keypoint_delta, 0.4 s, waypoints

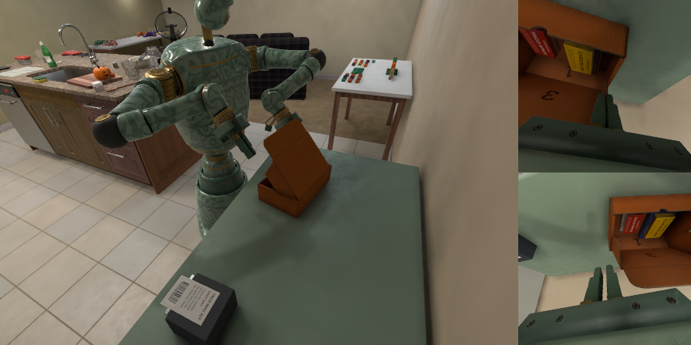R -47 414 650, 54 76 -37, 48 8 87, 8. L 148 497 837, 56 71 -43, 60 2 80, 2. Base. Camera 638, -3 60 80, 100 5 0

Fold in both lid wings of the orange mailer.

R522465484493519527463532540 L501501499495503499501503506
